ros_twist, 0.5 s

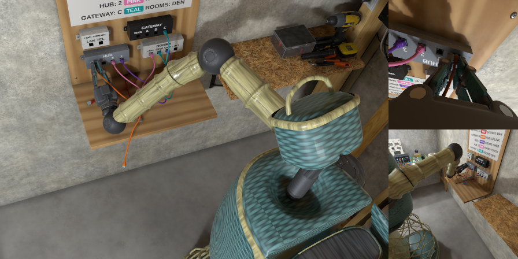R 893 227 1046, 95 -6 32, 7 100 -1, 12. Base. Camera -175 522 2260, 45 -35 -82, -46 -88 12

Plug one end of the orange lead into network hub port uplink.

twist: {linear: {x: 0.017, y: -0.001, z: -0.003}, angular: {x: 0.00, y: -0.04, z: -0.04}}
gripper: {position: 0.000}
cmd_vel: {linear: {x: 0.000, y: 0.000}, angular: {z: 0.002}}
